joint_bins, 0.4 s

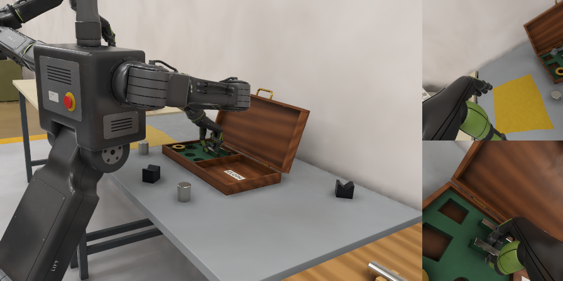R joints 81 6 -101 83 47 -90 102, 524 9 42, -4 -8 -100, 94 -35 -1, 8, tips 13 35 124, 24 58 124, 6 59 125, -10 43 56, -22 42 51. L joints 46 111 -5 118 111 -84 25, 311 398 404, 0 0 -100, -100 0 0, 96, tips 15 12 123, 21 -106 124, 4 -106 125, -13 -107 122, -28 -104 102. Torso joints 453. Base. Camera -559 -951 522, 72 63 -29, 67 -74 4

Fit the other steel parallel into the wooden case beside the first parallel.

127 127 128 127 127 129 128 41 125 108 134 129 138 131 128 141 132 128 128 128 128 128 128 127 128 129 128 128 128 128 255 128 128 128 128 128 128 128 128 128 128 128 128 128 128 128 128 128 128 128
